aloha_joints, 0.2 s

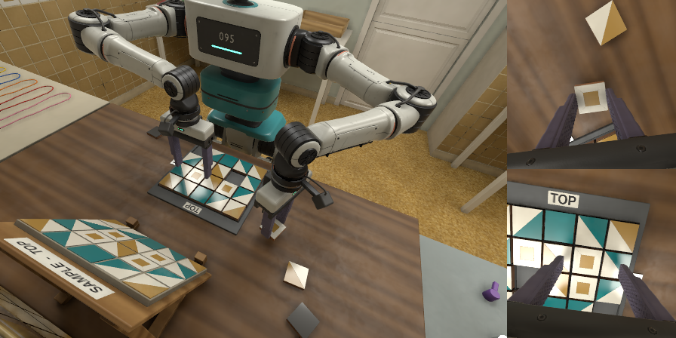R joints 94 8 -96 93 -86 84 -95, 405 35 50, 0 0 -100, 0 -100 0, 90. L joints 87 59 -88 99 -92 90 -69, 471 317 47, 0 0 -100, 95 -32 0, 47. Torso joints 352. Base. Camera 792 360 555, -66 -24 -71, -42 90 9
[1.514, 1.024, -1.532, 1.724, -1.602, 1.563, -1.200, 0.37, 1.644, 0.132, -1.677, 1.623, -1.503, 1.468, -1.658, 0.70, 0.352, 0.000, 0.000, 0.000]

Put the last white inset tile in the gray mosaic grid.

[1.536, 1.020, -1.517, 1.786, -1.584, 1.595, -1.091, 0.29, 1.672, 0.250, -1.658, 1.726, -1.480, 1.492, -1.673, 0.70, 0.352, 0.000, 0.000, 0.000]
